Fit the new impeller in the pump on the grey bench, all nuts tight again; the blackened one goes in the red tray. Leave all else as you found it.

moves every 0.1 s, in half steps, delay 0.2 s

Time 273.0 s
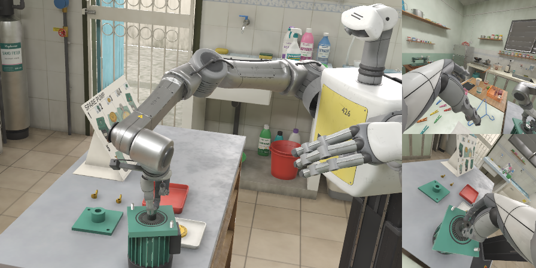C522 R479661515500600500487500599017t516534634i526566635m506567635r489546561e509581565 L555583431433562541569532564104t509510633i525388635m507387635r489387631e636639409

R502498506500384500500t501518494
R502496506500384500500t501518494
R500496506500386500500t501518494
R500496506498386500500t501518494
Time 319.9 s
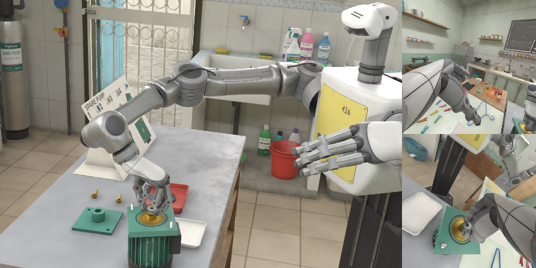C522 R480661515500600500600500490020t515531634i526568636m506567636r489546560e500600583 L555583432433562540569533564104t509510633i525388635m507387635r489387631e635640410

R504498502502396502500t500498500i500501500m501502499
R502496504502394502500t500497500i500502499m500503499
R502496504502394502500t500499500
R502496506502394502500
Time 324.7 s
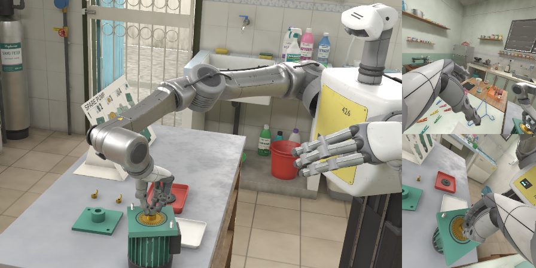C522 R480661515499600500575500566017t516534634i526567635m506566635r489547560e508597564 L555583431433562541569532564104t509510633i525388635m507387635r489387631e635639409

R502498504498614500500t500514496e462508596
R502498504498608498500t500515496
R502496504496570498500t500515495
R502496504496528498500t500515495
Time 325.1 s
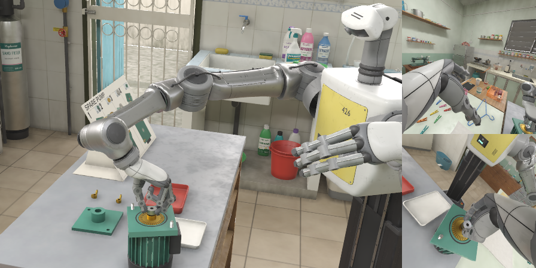C522 R480661515499600502600501491017t516533634i526566635m507566635r489547560e500599582 L555583431433562541569532564104t509510633i525388635m507387635r489387631e635640409

Rt500515495
Rt500515495
Rt500516495
Rt500516495
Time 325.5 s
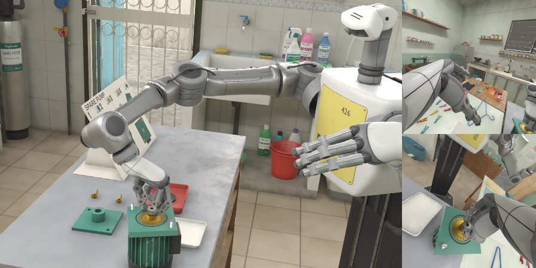C522 R480661515500600501598500479017t516533634i526566635m507566635r489547560e499599587 L555583431433562541569532564104t509510633i525388635m507387635r489387631e635640409

Rt500515495
Rt500515495
R502496504t500515495
Rt500515495
Rt500515495m500491496
Rt500515496i498494498
Rt500508498i499497499m500495498
R502496504500496500500t500501500i501500500m499500500
R502496504500470500500t500499500i501500500
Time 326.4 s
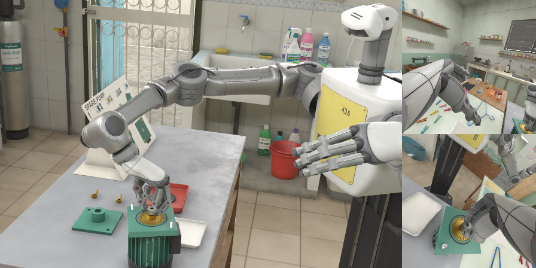C522 R480661515500600500598500479018t516533634i525567635m507566635r489547560e499599587 L555583431433562541569532564104t509510633i525388635m507387635r489387631e635640409

R502498504500432502500i500501500m500501500
R502498502500406502500t500499500
R504498502502396500500t500499500i500501500m501501500
R504498502502394500500t500498500i500502500m500502500
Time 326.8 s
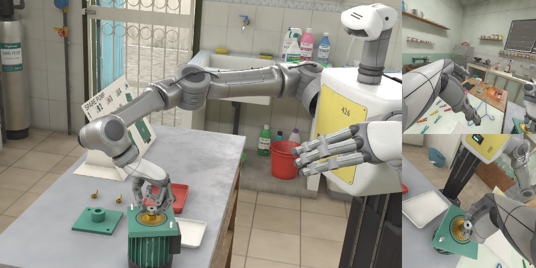C522 R479661515500600499598500521021t515531634i526569635m506568636r489547560e503600574 L555583431433562540569532564104t509510633i525388635m507387635r489387631e635640409

R504496504502394502500m500502499
R502496506502396502500t500500499
R502498506502394502500t500501500m500501500r500499502
R504498504502394502500t500500501i500501500m500502500r500499505
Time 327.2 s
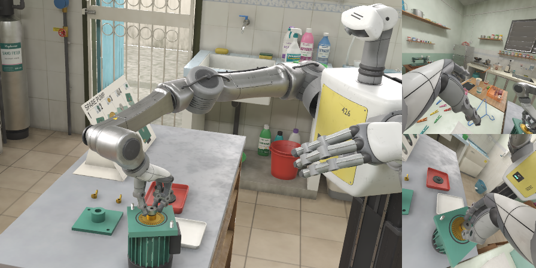C522 R479661515501600499556500583025t515530634i526571635m507570635r489547560e509594563 L555583431433562541569532564104t509510633i525388635m507387635r489387631e635639409

R502496502500394502500t500499501r500499506
R502496504500396502500r500499505e506428512
R502496504500396500500i499501500r500498505
R504496504500396500500r500498504
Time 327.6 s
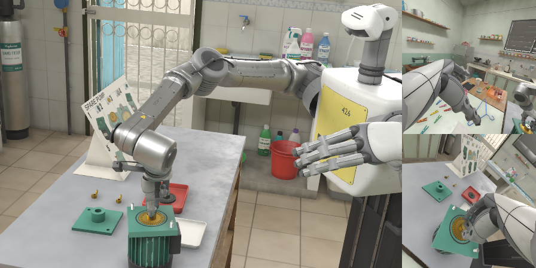C522 R479661515500600500483500599026t515529634i526571635m507572635r489545567e509580565 L555583431433562541569532564104t509510633i525388635m507387635r489387631e635640409

R502496502500396500500r500499503
R502496502500398500500
R502496504500398500500
R502496504498396500500
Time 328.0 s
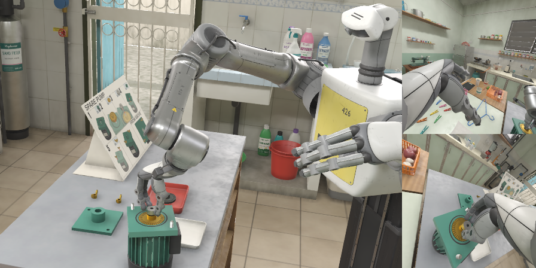C522 R479661515501600501419500559027t515529634i525572635m507572635r489543571e509567574 L555583431433562541569532564104t509510633i525388635m507387635r489387631e635640409

R502498504498396500500
R502498502498396500500
R502498502498398500500e482498588
R502498504498402498500
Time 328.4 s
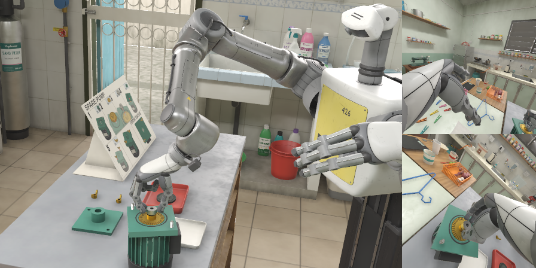C522 R480661515500600501400500495027t515529634i525572635m507572635r489543571e506562586 L555583431433562541569533564104t509510633i525388635m507387635r489387631e635640409

R500498504498408498500e484518578
R500498504496420498500e488520562
R498498502496454498500
R498498502496484498500
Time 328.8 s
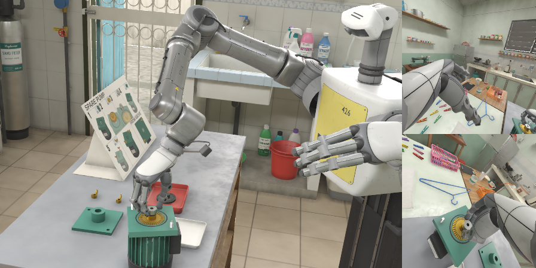C522 R480661515499600502432501427027t515529634i525572635m507572635r489543571e503563606 L555583432433562541569533564104t509510633i525388635m507387635r489387631e635640409

hold
hold
R500498502
Rt500501500
